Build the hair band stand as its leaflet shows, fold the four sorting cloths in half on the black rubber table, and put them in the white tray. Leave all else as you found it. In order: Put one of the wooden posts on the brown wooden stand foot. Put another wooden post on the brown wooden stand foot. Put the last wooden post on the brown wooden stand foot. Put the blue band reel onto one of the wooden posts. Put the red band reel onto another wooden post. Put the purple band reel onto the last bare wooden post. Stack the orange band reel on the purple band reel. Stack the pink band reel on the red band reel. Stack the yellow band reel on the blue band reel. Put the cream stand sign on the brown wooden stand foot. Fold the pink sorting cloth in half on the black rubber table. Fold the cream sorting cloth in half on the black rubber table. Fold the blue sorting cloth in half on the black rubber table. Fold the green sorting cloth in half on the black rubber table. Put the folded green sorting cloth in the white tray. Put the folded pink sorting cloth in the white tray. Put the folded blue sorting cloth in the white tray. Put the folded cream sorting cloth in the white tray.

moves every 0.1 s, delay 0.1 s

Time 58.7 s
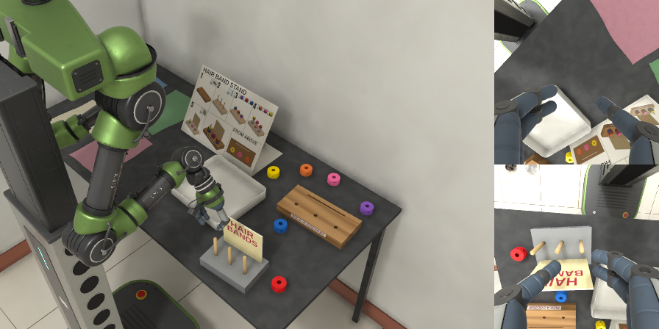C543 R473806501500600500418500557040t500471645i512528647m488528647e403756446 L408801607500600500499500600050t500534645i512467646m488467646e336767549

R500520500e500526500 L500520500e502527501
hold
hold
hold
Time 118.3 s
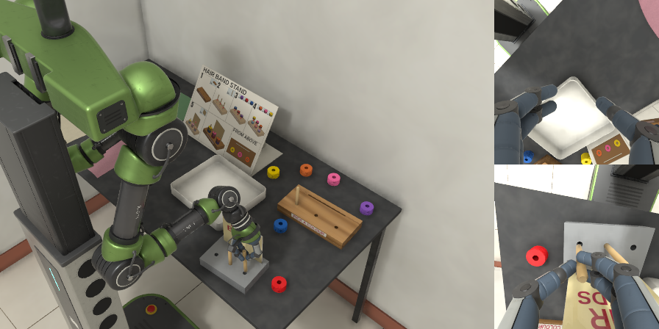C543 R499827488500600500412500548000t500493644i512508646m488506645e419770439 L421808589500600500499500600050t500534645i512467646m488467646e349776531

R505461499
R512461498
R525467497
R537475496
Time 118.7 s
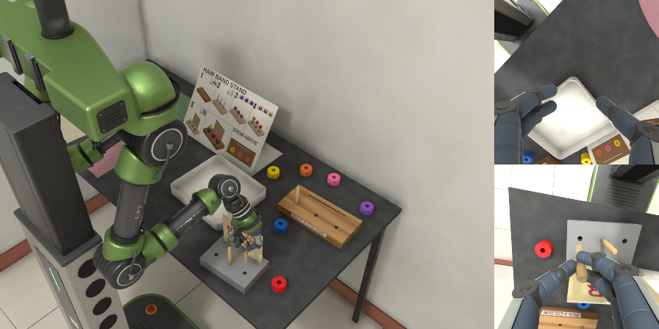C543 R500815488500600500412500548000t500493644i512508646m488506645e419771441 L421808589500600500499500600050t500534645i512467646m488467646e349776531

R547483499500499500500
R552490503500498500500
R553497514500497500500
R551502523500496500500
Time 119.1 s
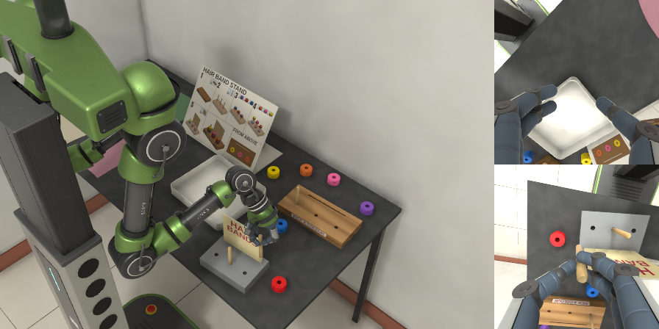C543 R513809487500600500412500548000t500493644i512508646m488506645e427775452 L421808589500600500499500600050t500534645i512467646m488467646e349776531

R550506532500495500500
R548508536500494499500
R548509538500494499500
R547509538500494499500
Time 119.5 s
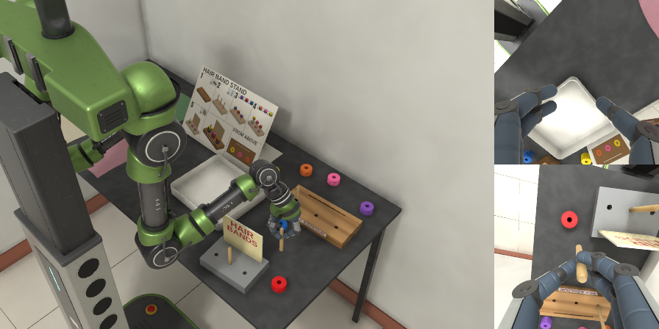C543 R529810496499600500410499543000t500493644i512508646m488506645e442778461 L421808589500600500499500600050t500534645i512467646m488467646e349776531

R547509539500494499500
R547509538500494499500
R547510538500494499500
R547510538501494500500
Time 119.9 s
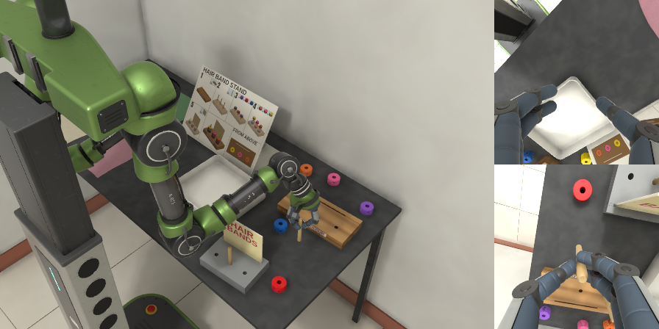C543 R544814508500600500407500537000t500493644i512508646m488506645e457778470 L422808589500600500499500600050t500534645i512467646m488467646e349776531

R547512538
R546513538
R546515538
R545515537
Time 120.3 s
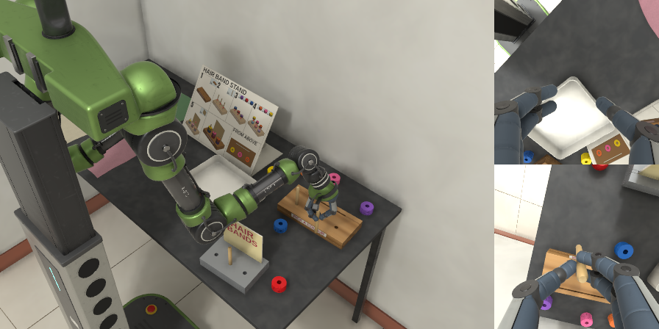C543 R559818520499600500405499532000t500493644i512508646m488506645e471774480 L421808589500600500499500600050t500534645i512467646m488467646e349776531

R542514534
R537513530500500499500
R528510523
R519506516
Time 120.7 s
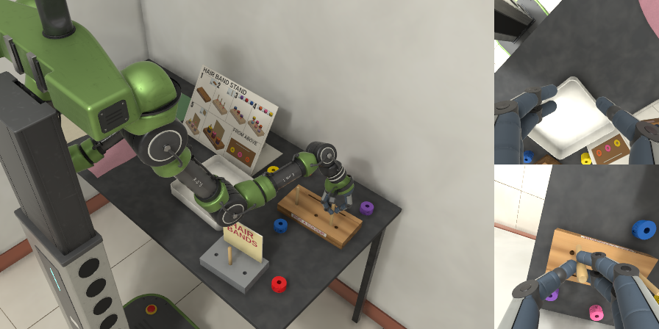C543 R573823531499600500405499532000t500493644i512508646m488506645e485768489 L422808589500600500499500600050t500534645i512467646m488467646e349776531

R510503509
hold
hold
R500499500
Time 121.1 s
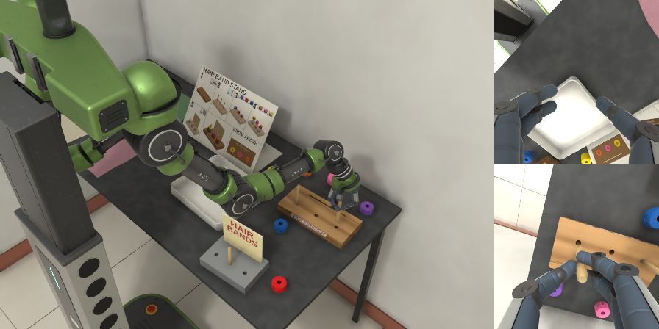C543 R578825535499600500405499532000t500493644i512508646m488506645e490764493 L421808589500600500499500600050t500534645i512467646m488467646e349776531

hold
hold
R499501499
R499502499
R499506499499500501500
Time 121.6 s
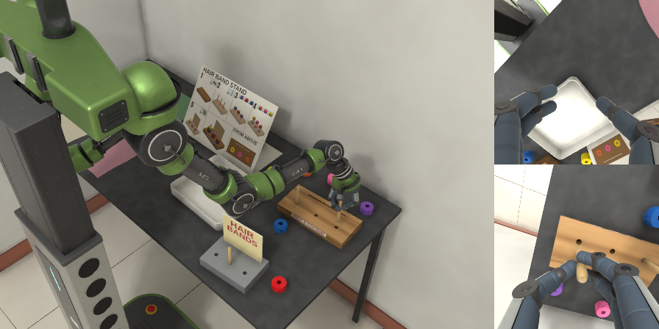C543 R578825536500600500405500532000t500493644i512508646m488506645e490764493 L421808589500600500499500600050t500534645i512467646m488467646e349776531

R499509499
R499512499
R500513499499500501500
R500513499
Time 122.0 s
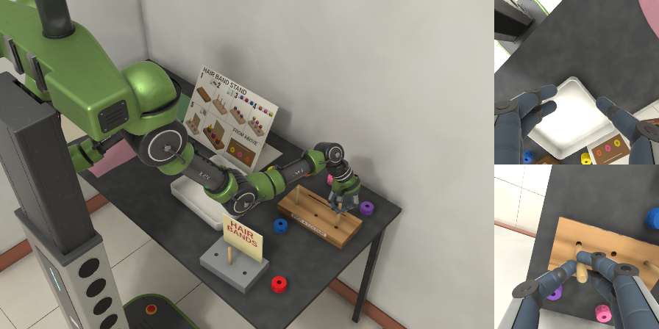C543 R578828535499600499405499532000t500493644i512508646m488506645e491763494 L421808589500600500499500600050t500534645i512467646m488467646e349776531

R500512499
R499511499
R499511499
R499511500
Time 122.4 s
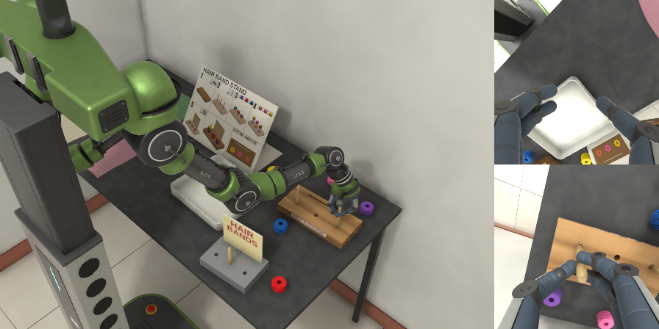C543 R578832535498600498405499532000t500493644i512508646m488506645e492762494 L422808589500600500499500600050t500534645i512467646m488467646e349776531

R499511500
R499510500
R499509499
R499506499
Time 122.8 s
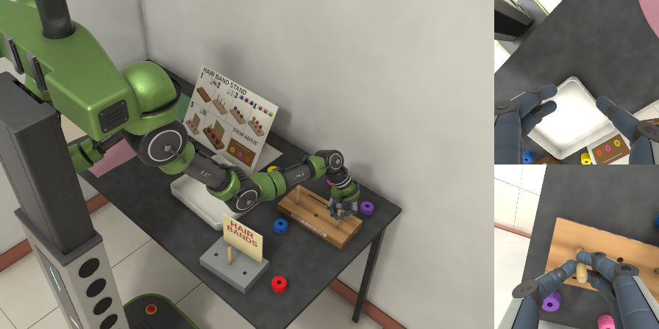C543 R578836535498600498405498532000t500493644i512508646m488506645e492762495 L421808589500600500499500600050t500534645i512467646m488467646e349776531

R499504499
hold
hold
hold
Rm500497499
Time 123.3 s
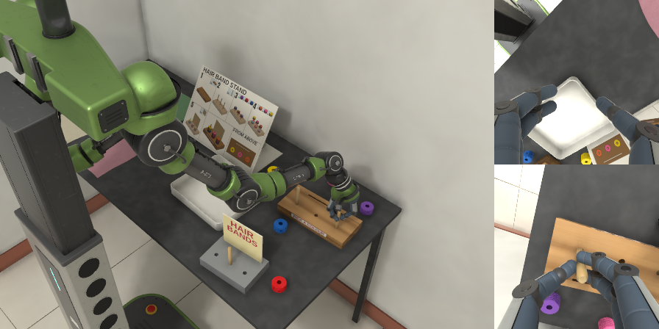C543 R578837535498600498405499532000t500493644i512508646m488506645e493762495 L421808589500600500499500600050t500534645i512467646m488467646e349776531

Rt500500499i500499499m500502500
Rt500490501i500508500m500511501
Rt500484501i500514500m500516501
Rt500484502i500514501m500517502
Rt500490501i500512501m500515502
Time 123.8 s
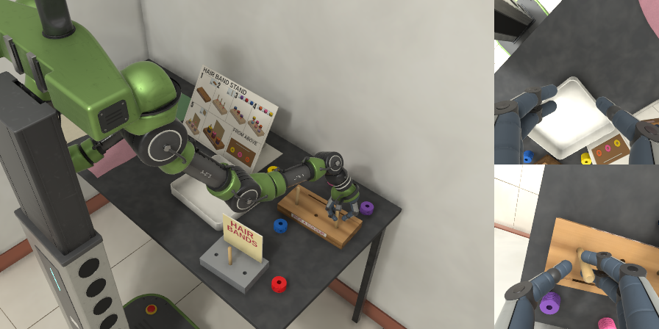C543 R578837535498600498405499532016t500482645i512517646m488514645e493762495 L421808589500600500499500600050t500534645i512467646m488467646e349776531

Ri500506501m500509501
R499499500t500499500i500501500m500502500
Rm500499500
hold
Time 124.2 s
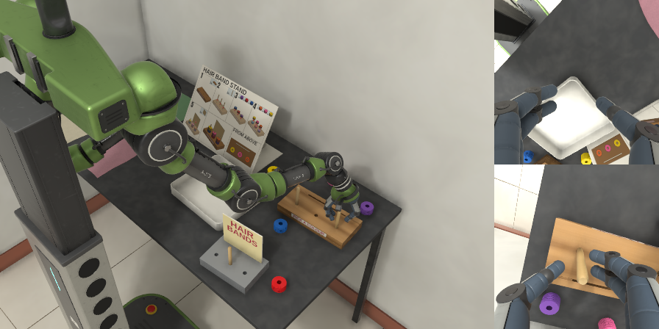C543 R578837535498600498405499532032t500476646i512524647m488525647e493762495 L421808589500600500499500600050t500534645i512467646m488467646e349776531

Rm500498500
hold
hold
hold
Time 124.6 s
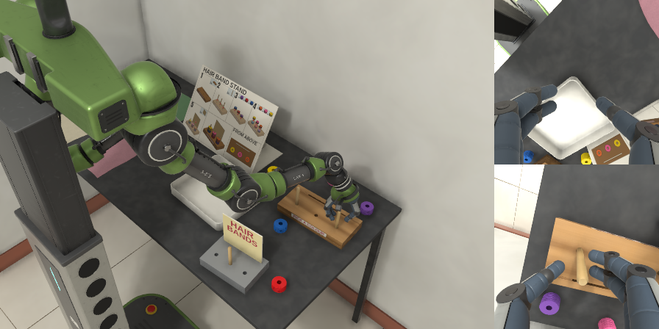C543 R578837535498600498405499532030t500476646i512524647m488523647e493762495 L421808589500600500499500600050t500534645i512467646m488467646e349776531

hold
hold
R498498499
hold
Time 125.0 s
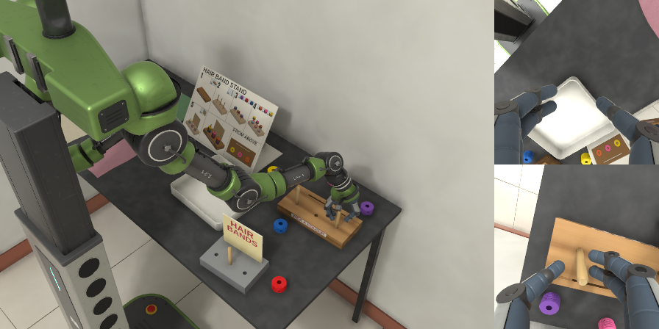C543 R578837535498600498405499532030t500476646i512524647m488523647e493762495 L421808589500600500499500600050t500534645i512467646m488467646e349776531

hold
hold
hold
hold
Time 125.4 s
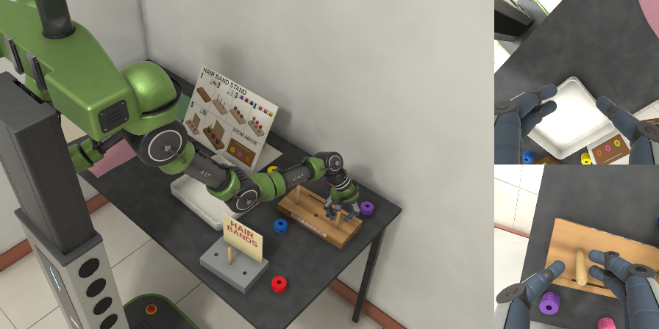C543 R578837535498600498405499532030t500476646i512524647m488523647e492762495 L421808589500600500499500600050t500534645i512467646m488467646e349776531

hold
hold
R500496500
R500492500
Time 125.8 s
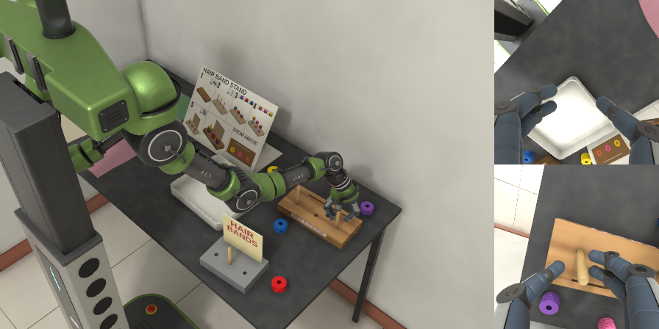C543 R578837535498600498405499532030t500476646i512524647m488523647e492762495 L421808589500600500499500600050t500534645i512467646m488467646e349776531

R500485500
R499478499501500499500
R499470499
R498465499501500499500
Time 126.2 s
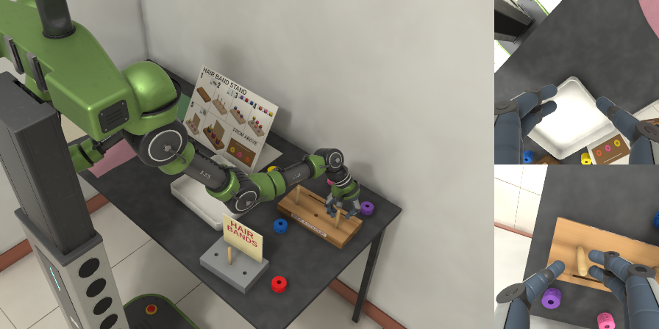C543 R578833535498600499405499532030t500476646i512524647m488523647e492762494 L422808589500600500499500600050t500534645i512467646m488467646e349776531

R494463498501500499500
R487465495
R475471490500502499500
R464477486500503500500
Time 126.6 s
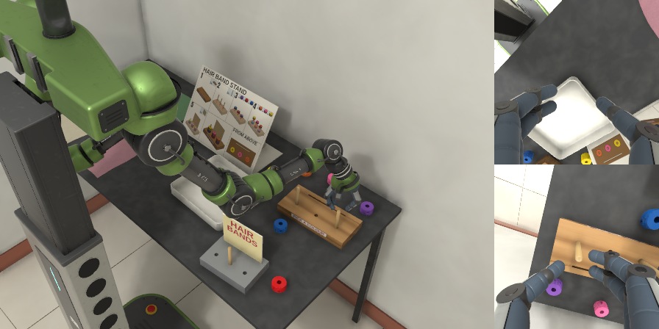C543 R576822535500600500405500532030t500476646i512524647m488523647e489765492 L422808589500600500499500600050t500534645i512467646m488467646e349776531

R453483482500504500500
R447486479500505500500
R444487478500505500500
R443487477500505500500
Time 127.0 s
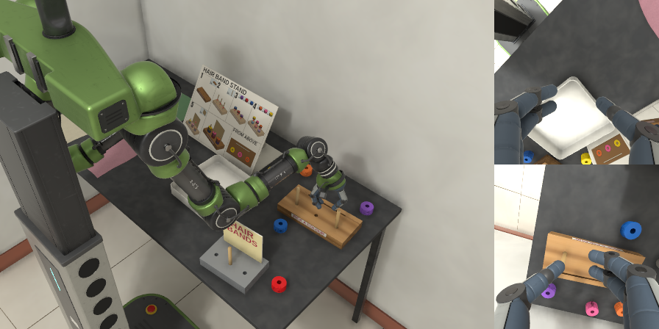C543 R563816529500600500407500537030t500476646i512524647m488523647e478771487 L421808589500600500499500600050t500534645i512467646m488467646e349776531

R442487477500505501500
R442487477500505501500
R442487477500505501500
R442487477500505501500
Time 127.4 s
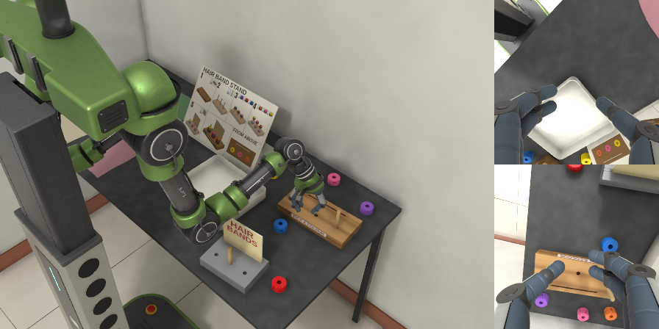C543 R545812522500600500409500542030t500476646i512524647m488523647e464776478 L421808589500600500499500600050t500534645i512467646m488467646e349776531

R442487476500505501500
R442488476500505501500
R443490476
R443493475499503500500
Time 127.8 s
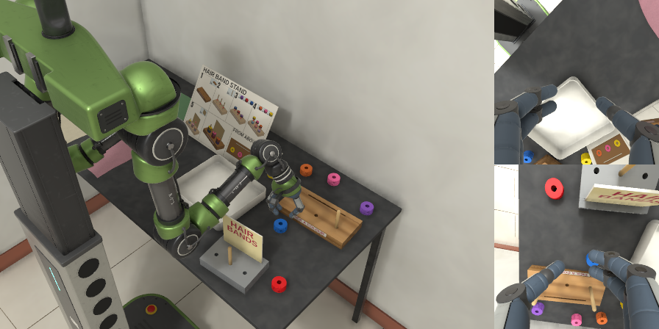C543 R527809515500600501411500546030t500476646i512524647m488523647e452778469 L421808589500600500499500600050t500534645i512467646m488467646e349776531

R443496475
R442498474
R442499474
R443499474500500501500
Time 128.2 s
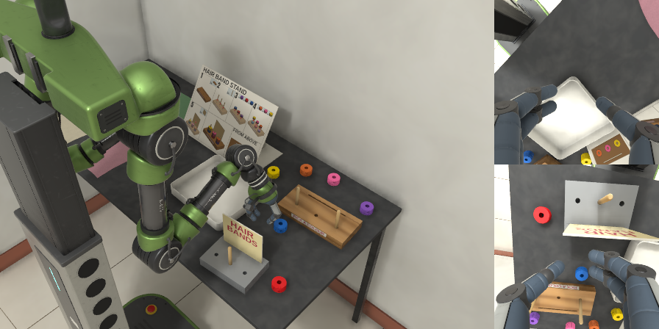C543 R509807508501600500412501548030t500476646i512524647m488523647e440778456 L421808589500600500499500600050t500534645i512467646m488467646e349776531

R446500474
R450503476
R460510481
R471519486
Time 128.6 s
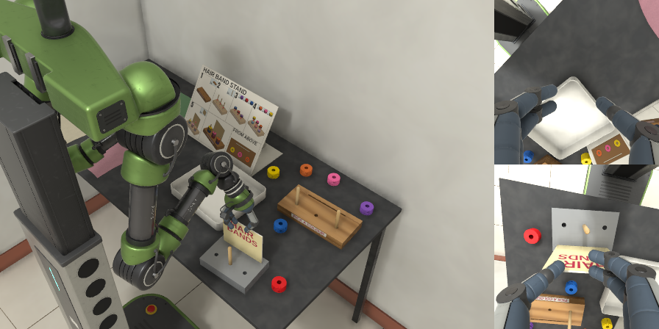C543 R492808500500600500412500548030t500476646i512524647m488523647e431774441 L421808589500600500499500600050t500534645i512467646m488467646e349776531

R483528492
R491534496
R496535498
R498532499
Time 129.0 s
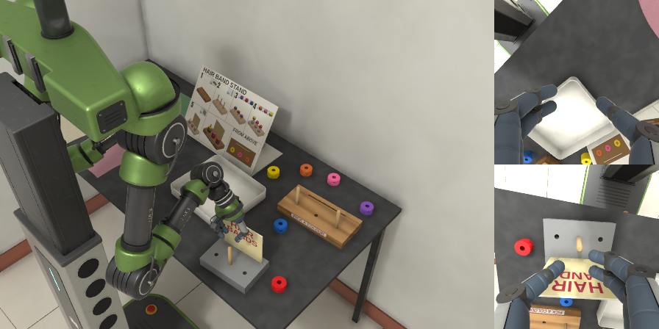C543 R487816497500600500412500548030t500476646i512524647m488523647e429771432 L421808589500600500499500600050t500534645i512467646m488467646e349776531

R499525500
R500517500
R500510500
hold
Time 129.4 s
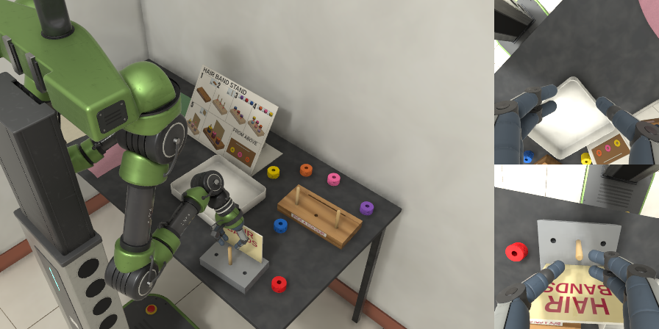C543 R486824497500600500412500548030t500476646i512524647m488523647e429770431 L421808589500600500499500600050t500534645i512467646m488467646e349776531

hold
hold
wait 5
R500502499
R500504499t500501500i500499500
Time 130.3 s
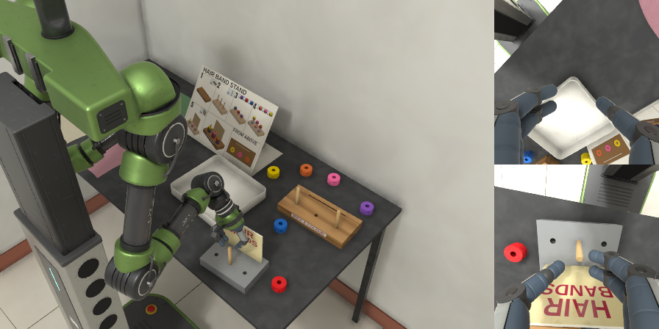C543 R487825497500600500412500548030t500476646i512524647m488523647e429770431 L421808589500600500499500600050t500534645i512467646m488467646e349776531

R500509499
R499513500i500499500m500499500
R499518500i500499500
R500521500t500501500i500500501
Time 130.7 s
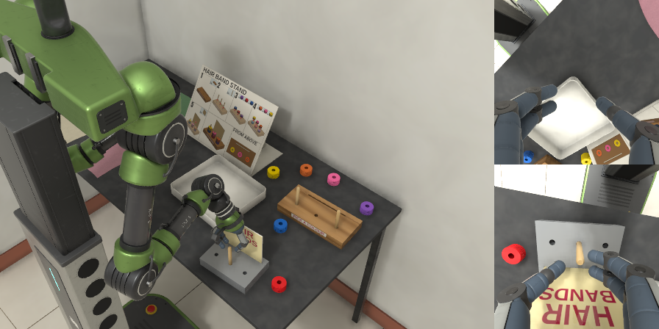C543 R487828497500600500412500548029t500477646i512523646m488522647e428770431 L421808589500600500499500600050t500534645i512467646m488467646e349776531

R500522500i500499500m500499500
R500520499
R499515500
R499510499i500499500
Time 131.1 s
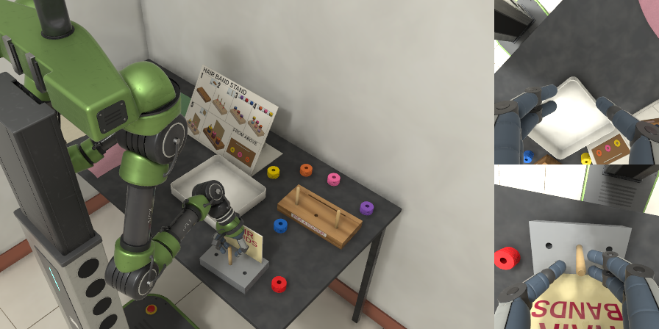C543 R487834497500600500412500548027t500478646i512522647m488522647e429770431 L421808589500600500499500600050t500534645i512467646m488467646e349776531

R500505500
R500503500
hold
hold
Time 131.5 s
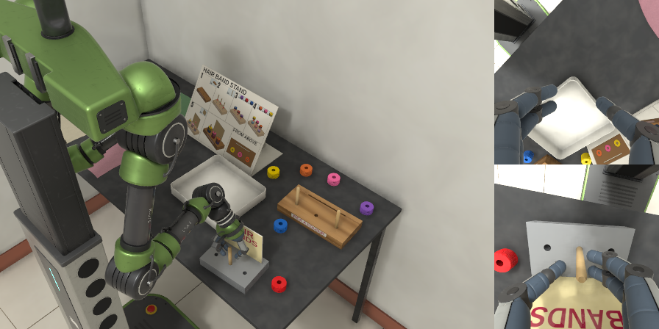C543 R487836497500600500412500548027t500478646i512521647m488521647e429770432 L421808589500600500499500600050t500534645i512467646m488467646e349776531

hold
Rt500504500i500496500m500495500
Rt500505500i500495500
Rt500505500i500495500m500495500
Rt500505500i500495500m500494500
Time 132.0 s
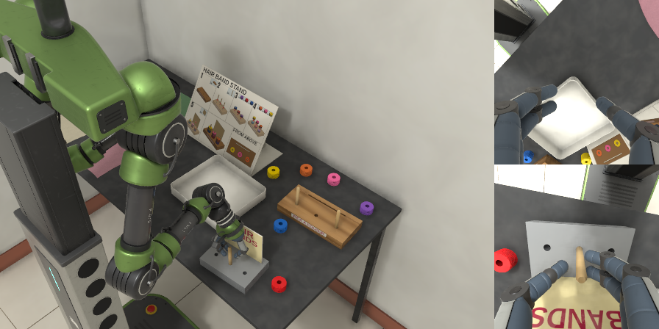C543 R487836497500600500412500548019t500481646i512518647m488518647e429770432 L421808589500600500499500600050t500534645i512467646m488467646e349776531

Rt500505500i500495500m500495500
Rt500505500i500495500m500494500
Rt500505500i500495500m500494500
Rt500505500i500495500m500494500
